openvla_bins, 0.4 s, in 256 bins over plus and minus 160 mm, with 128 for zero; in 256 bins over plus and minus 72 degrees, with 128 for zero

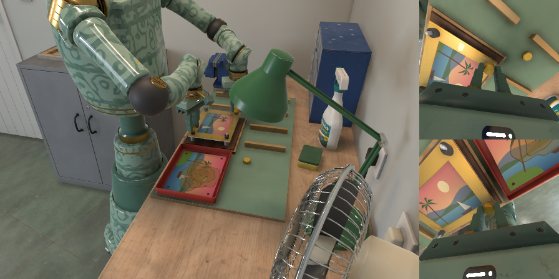R -58 -46 1095, 0 83 56, -58 46 -68, 24. L 104 -121 1206, 2 84 55, 100 -6 6, 24. Base. Camera 1534, -1 -83 -56

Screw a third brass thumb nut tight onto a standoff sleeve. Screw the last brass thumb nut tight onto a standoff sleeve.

128 127 127 128 127 128 82 128 127 128 128 127 127 82 128 128 128
